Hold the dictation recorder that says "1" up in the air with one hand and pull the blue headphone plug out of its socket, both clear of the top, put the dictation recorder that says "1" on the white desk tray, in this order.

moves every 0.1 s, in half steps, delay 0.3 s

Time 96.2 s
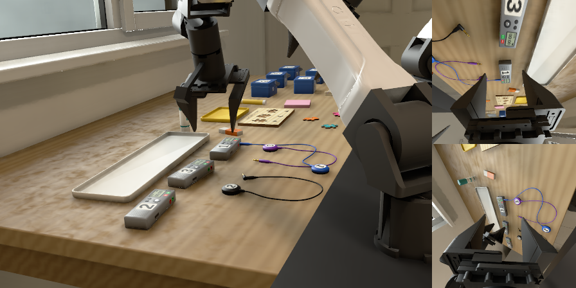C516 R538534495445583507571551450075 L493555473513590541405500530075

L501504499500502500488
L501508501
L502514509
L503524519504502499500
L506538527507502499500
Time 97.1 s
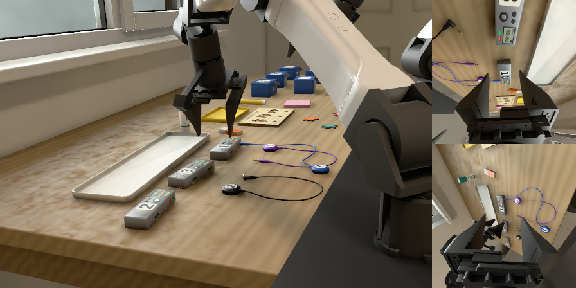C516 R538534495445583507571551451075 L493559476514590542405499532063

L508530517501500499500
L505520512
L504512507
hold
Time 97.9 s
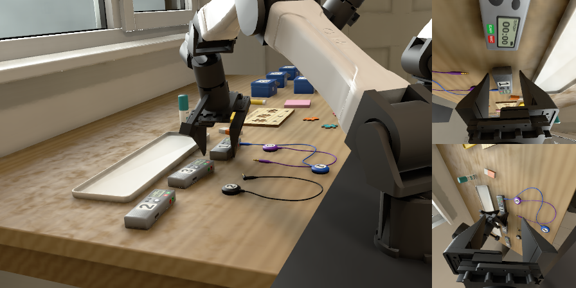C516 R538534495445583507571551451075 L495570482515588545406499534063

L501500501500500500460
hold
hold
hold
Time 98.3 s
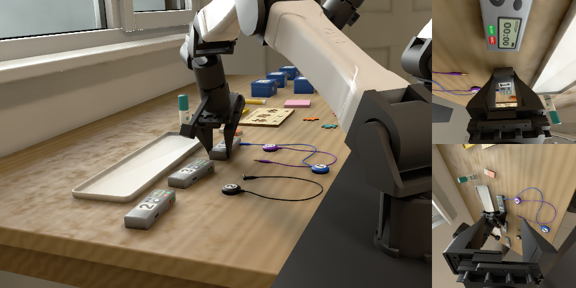C516 R538534495445583507571551451075 L495571482516588545406499534037

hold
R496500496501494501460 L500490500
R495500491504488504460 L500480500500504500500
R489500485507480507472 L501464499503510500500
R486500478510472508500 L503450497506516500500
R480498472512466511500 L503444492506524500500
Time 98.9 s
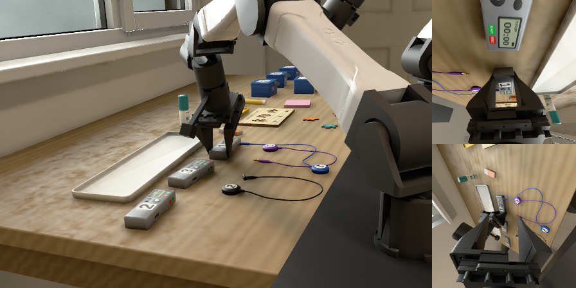C516 R538534495445583507571551452050 L495570482516588544406500534037

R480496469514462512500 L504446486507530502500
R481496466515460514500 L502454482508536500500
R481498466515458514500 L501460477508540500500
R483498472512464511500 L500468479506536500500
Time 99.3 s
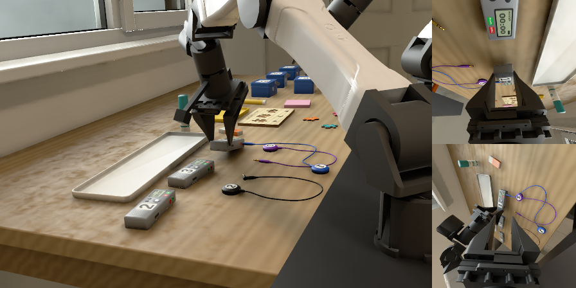C516 R535534490440580501576558469033 L496562481520587544411498545039

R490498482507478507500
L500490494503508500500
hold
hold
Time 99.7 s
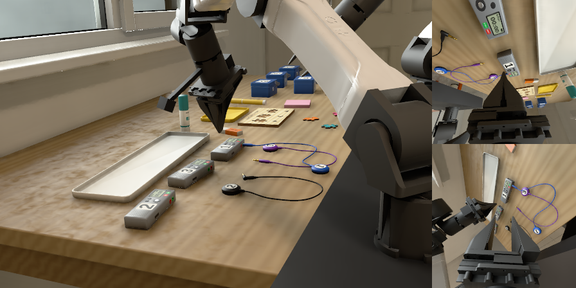C516 R533534485435576493576565492033 L496556477530586542423495564000

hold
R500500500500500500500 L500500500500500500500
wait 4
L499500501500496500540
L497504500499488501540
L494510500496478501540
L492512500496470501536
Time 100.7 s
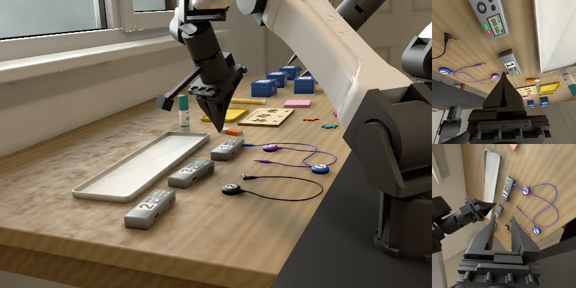C516 R532534485435575492576565494033 L496555476530586542424495564000

L493518504497466503500
L494524508497468503500
L496534514497474503500
L499538520499482501500
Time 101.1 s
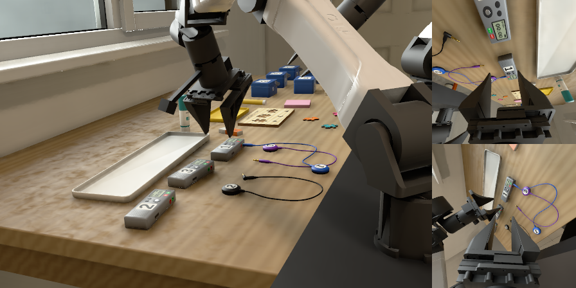C516 R532534485435575492576565494033 L495558476525587543417497555063

L503544519
L508542517500494500500
L506532516
L505522512500498500500
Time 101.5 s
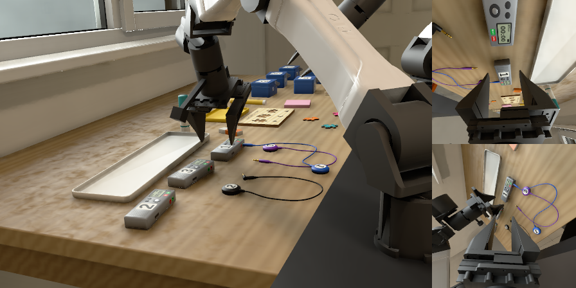C516 R532534485435575492576565494033 L494563478517588545409497540063

hold
hold
hold
L499502501500500500460
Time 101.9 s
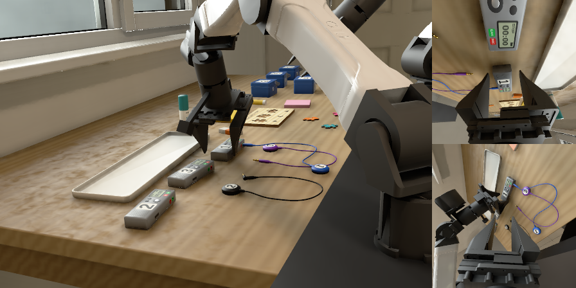C516 R532534485435575492576565494033 L496569481516588545408497538063

L499504501500500500460
L501502501500500500460
L500502500
hold
L500502500499500501460
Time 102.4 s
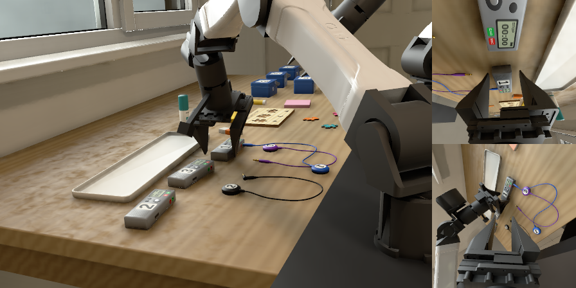C516 R532534485435575492576565494033 L496570481516588545408497539063

L500502500499500501462
hold
L500502500
hold
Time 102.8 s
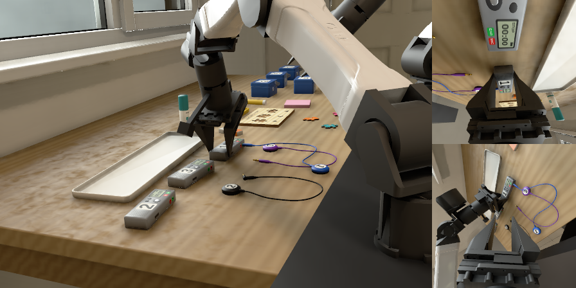C516 R532534485435575492576565494033 L496570481516588545408497539038

hold
R499500493501496501500 L499494499500500500500
R496500487503490503500 L499482499500504500500
R496500477507480507500 L500464494503510500500
R495502467511472509500 L499448493504516502500
R494502457512464511500 L501438489507524502500
R493502450514462512500 L499440484508532500500
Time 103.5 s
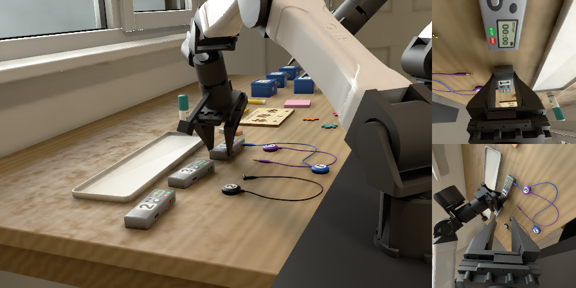C516 R532534483434575491575566497033 L495568481516588544408497540037

R492502446513460515500 L500446482510540499500
R487502447513460515500 L501452477510544499500
R480504459512464513500 L501452475511544501500
R470510473511472509500 L501452475511544501500
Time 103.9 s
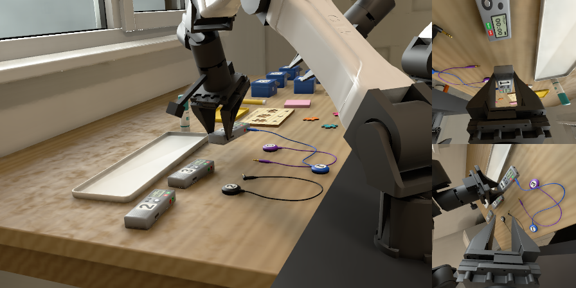C516 R532535475433572481569570518033 L495558478523587544416495554037

R464518490507480507500 L503456476511542501500
R459520502504488504500 L503460479510540499500
R464518508 L502466485510532499500
R473512508 L502472490507524499500
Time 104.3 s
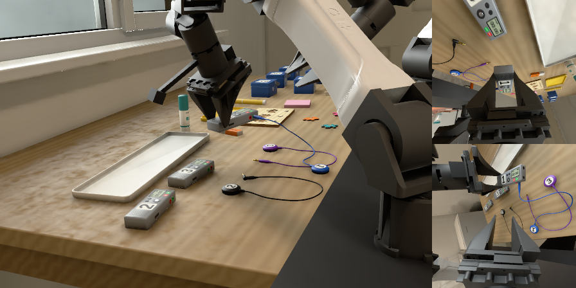C516 R528536469433569473559572537033 L495551473534585541434491575037

R483504505
R490500501
L503498500
hold
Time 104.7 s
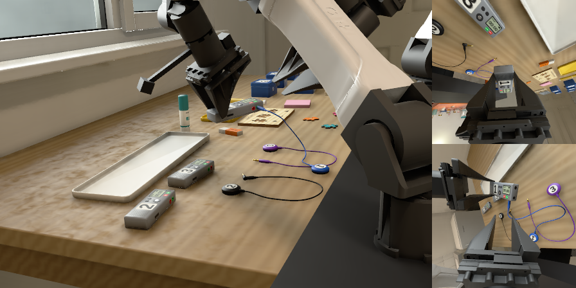C516 R522540470433569471557572540033 L495545470541583537449487585037

R496498498
R492500500499496499500
R487506501497494497500
R481514503495490494500
R477524504495488491500
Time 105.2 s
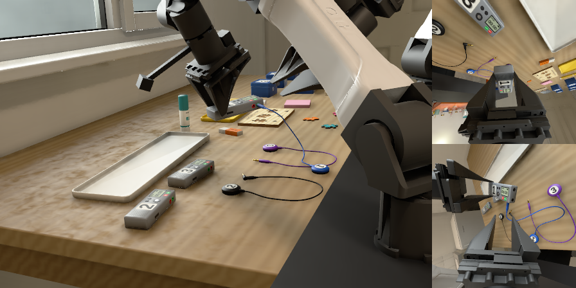C516 R521540470433569471557572540033 L495545470541583537450487585037

R470528503496490493500
R470528500497492494500
R472524496497494497500
R478520490
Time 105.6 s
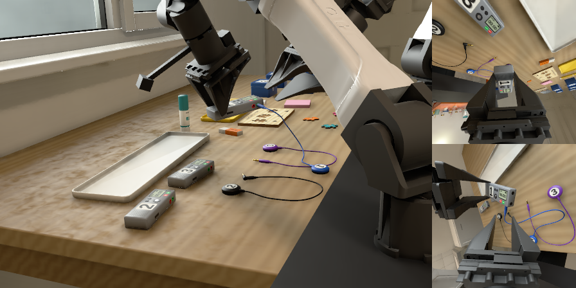C516 R519543471438571467558570541033 L495545470541583537450487585037

R482512492
R488506495
hold
hold
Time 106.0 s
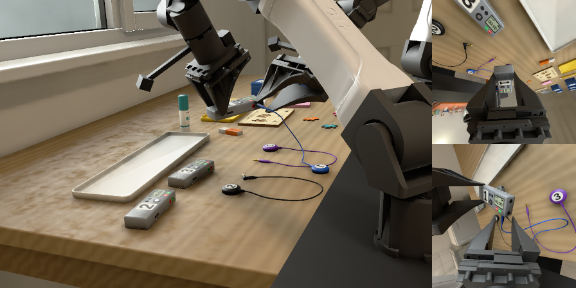C516 R514548470442573463560569542033 L495545470541583537450487585037

hold
R497496497499498501466
hold
R497498497
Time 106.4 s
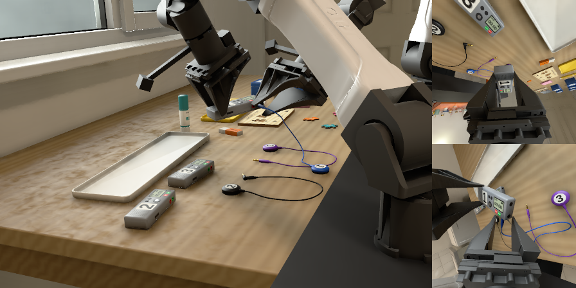C516 R513549470442573463560569542033 L495545470541583537450487585037

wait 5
R502500496499498499500 L500496508504502499500
R506502492497496497500 L493494517508500503500
R514508482495492494500 L483488532517500507500
R523514471491486490500 L471480548523498511500
R532518461485482486500 L457470569534498517500
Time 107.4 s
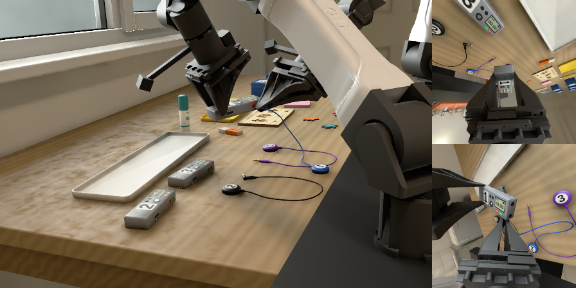C516 R513549470442572463559569541005 L495545470541583537450486586037

R544522447480476481500 L444458590544496522500
R554526435473472476500 L432446610554496527500
R565530423469466471500 L421432627563494532500
R574532418466464468500 L419424634569494535500
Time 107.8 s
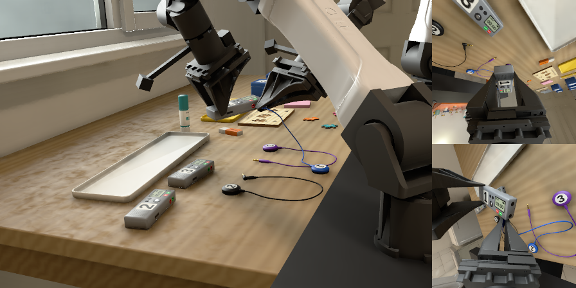C516 R513549469442573462559569542005 L494544471541583538450485585037

R555520448477478478500 L449440589548496524500
R534510466485486486500 L469456552529498514500
R521506478491492490500 L481470530518498508500
R513502488 L489478518
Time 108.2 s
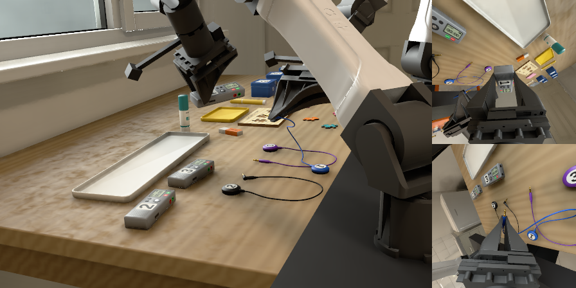C516 R521553461457573447561567542005 L485538485529576559452458577037

R507502493497498497500
L497490505
hold
hold
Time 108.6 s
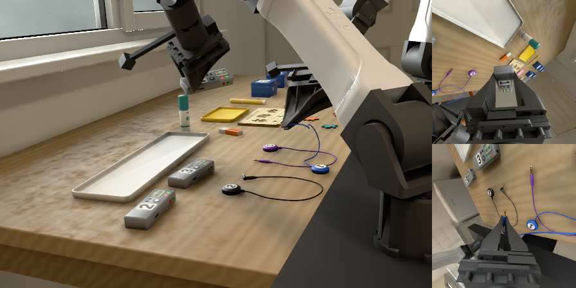C516 R525554456465571439563566542005 L481533491523569568455446571037

hold
R497502505502502496500 L492500494501496499500
R492506512503506492500 L483508481497492497500
R485512525507510483500 L469514463492486491500
